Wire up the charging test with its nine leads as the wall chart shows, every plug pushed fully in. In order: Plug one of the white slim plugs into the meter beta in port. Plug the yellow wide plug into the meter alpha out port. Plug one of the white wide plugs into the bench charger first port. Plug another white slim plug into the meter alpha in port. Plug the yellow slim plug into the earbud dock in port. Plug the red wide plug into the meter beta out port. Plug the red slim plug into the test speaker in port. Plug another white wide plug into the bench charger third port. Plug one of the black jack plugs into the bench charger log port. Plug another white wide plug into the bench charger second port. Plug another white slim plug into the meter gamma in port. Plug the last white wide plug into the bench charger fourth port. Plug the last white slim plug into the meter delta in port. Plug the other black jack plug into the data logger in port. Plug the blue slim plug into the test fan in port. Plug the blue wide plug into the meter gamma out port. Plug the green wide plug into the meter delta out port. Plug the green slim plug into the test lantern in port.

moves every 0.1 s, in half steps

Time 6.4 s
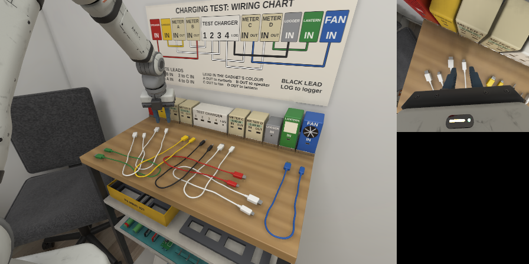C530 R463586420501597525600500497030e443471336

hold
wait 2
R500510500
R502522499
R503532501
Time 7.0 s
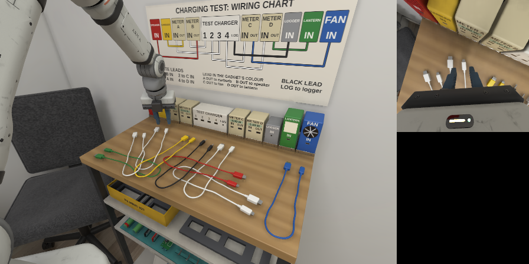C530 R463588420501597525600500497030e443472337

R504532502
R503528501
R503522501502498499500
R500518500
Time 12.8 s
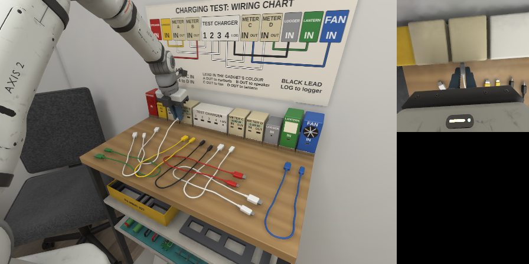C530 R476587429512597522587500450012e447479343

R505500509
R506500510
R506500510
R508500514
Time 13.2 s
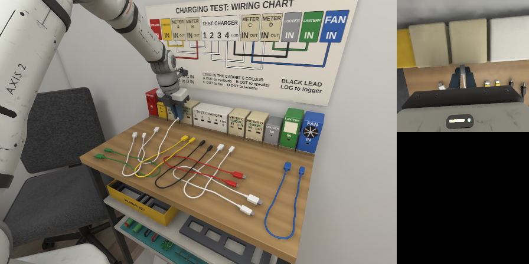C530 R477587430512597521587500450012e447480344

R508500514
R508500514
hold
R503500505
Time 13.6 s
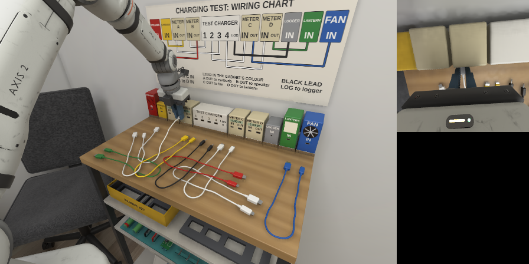C530 R477587431512597520587500450012e448481344

R500500500
R499500498
hold
hold
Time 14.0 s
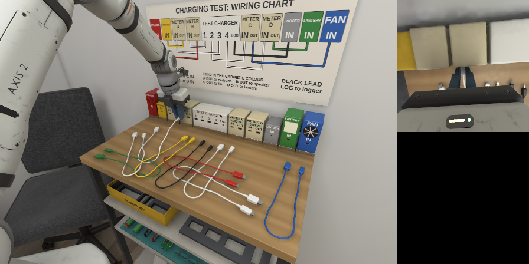C530 R477587431513597522587500450012e447480344

R499500498500500500510
R499500498500500500504
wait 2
R500498500
hold
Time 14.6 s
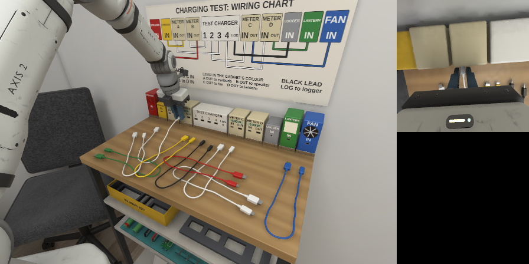C530 R477587431513597522587500450016e447480344

hold
hold
R497488495
R495476491
R493464485
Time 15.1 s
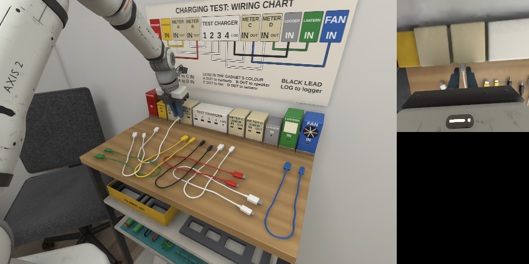C530 R477584429513597522587500450016e447478342

R495464480498502501514
R502474468500504500500
R509488454500506500500
R520496434500508500500
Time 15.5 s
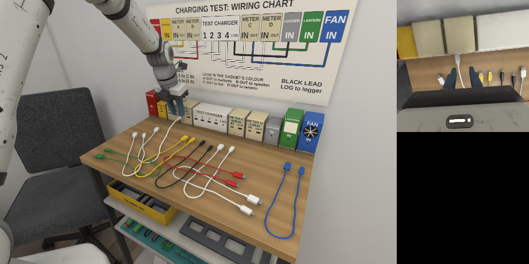C530 R477580422513597521585500447030e446473337

R525498419500512500500
R525502419500512500500
R520506434499510498500
R513518457499506498500
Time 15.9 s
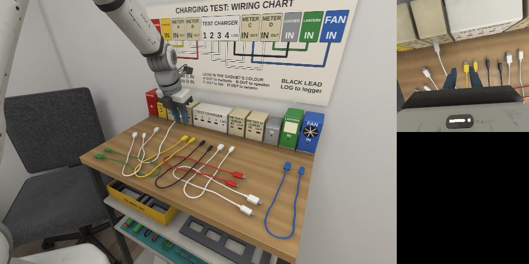C530 R482580408515597521581500442030e447467328

R507526477
R504526491
R501518497
R499508498
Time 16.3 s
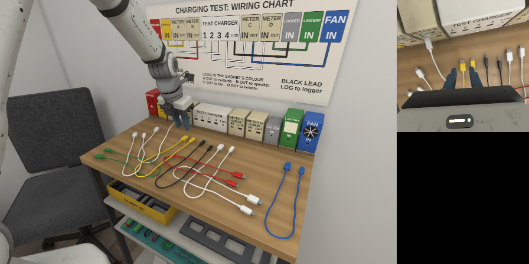C530 R483585405515597520581500441030e448467328

hold
R500500500
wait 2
R500512500500500500497
R497526499
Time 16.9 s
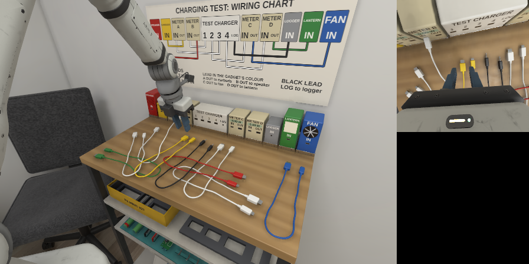C530 R482587405516597520581500441029e448468329

R496538500
R496538500
R497532499
R497526499
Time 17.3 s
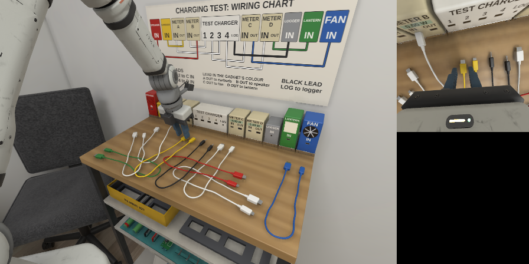C530 R482594405515597520581500441027e449471333

R499520498
R500516500
hold
R500506500
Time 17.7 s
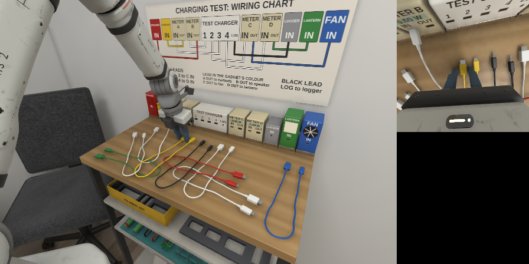C530 R482597405516597520581500441027e450472335

hold
hold
R500502500500500500473
R499502498
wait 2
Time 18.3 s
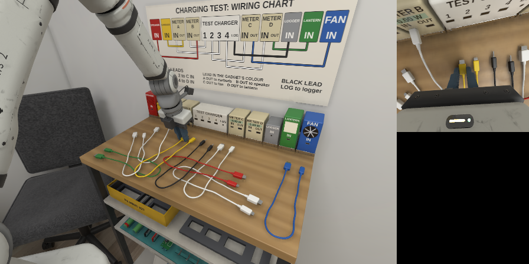C530 R481597405516597521581500441016e450472334

hold
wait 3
R500492500
R500476500
R500450500
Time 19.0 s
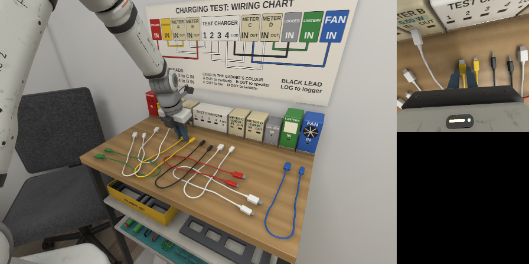C530 R481595405516597520581500441016e449471333

R498432501
R494432509500498500500
R485444521500496500500
R472466538498494501500
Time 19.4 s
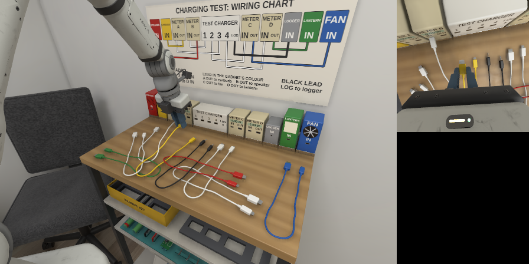C530 R480582407515597521581500442016e446467328

R461484555498492501500
R452498570500490500500
R447504578502490499500
R455512572500490500500
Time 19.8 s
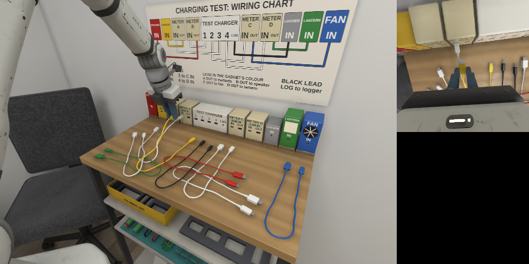C530 R471581420514597521585499447016e443471335

R469520564501492502500
R486528546
R497530533
R504524518
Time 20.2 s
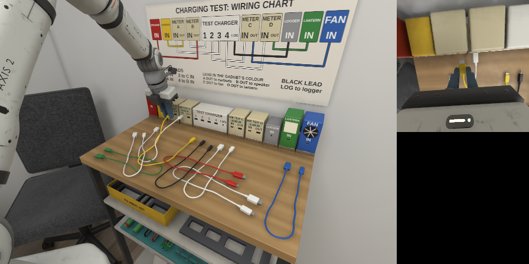C530 R467585430513597522587500450016e442477343

R506514510
R505504504
R501502502
hold
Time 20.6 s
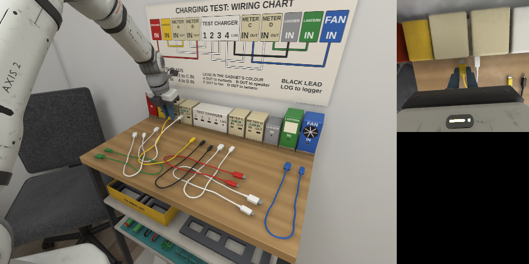C530 R468588432513597522587500450016e443479344

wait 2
R502498499
R504496502
R506496506
R505498509
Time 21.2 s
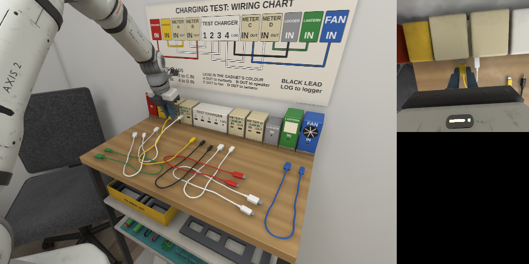C530 R468587432513597522587500450016e443479344

R505500509
R505500509
R506498510
R506498510
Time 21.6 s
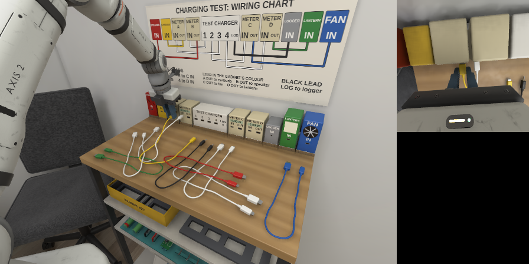C530 R469587434512597521587500450016e443481346

R507498512
R509498515
R509498515
hold
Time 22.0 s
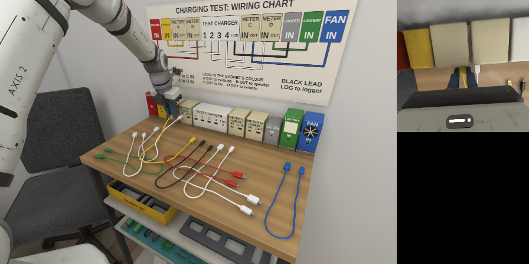C530 R470587435512597521587500450016e444482347

R503498505
R501498502
R499498498
R498498497
